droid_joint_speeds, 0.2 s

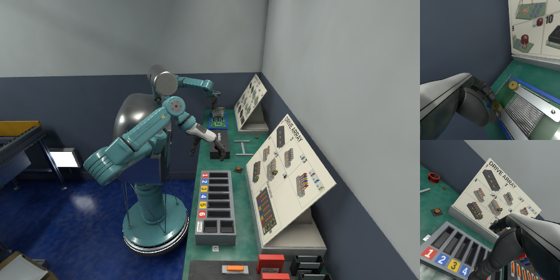R joints 84 119 -21 134 106 -88 46, 339 -419 241, 0 0 -100, 94 -35 0, 96, tips 15 -12 123, 21 106 124, 4 106 125. L joints 136 73 -116 114 62 -97 104, 524 458 71, 1 -1 -100, -39 -92 1, 23, tips 15 -28 124, 24 -66 125, 7 -67 126. Torso joints 134. Base. Camera 255 -1069 701, 13 85 -52, 99 -17 -3

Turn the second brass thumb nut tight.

[0.00, 0.00, -0.03, 0.02, -0.02, 0.01, 0.01, 0.00, 0.000, 0.000, 0.000, 0.000, 0.000, 0.000, 0.000, 0.000, 0.000, -0.28, -0.74, 0.03, -0.89, 0.78, -0.81, 1.89, 0.75, 0.000, 0.000, 0.000, 0.000, 0.000, 0.000, 0.000, 0.000, 0.000, 0.006, 0.000, 0.000, 0.00]
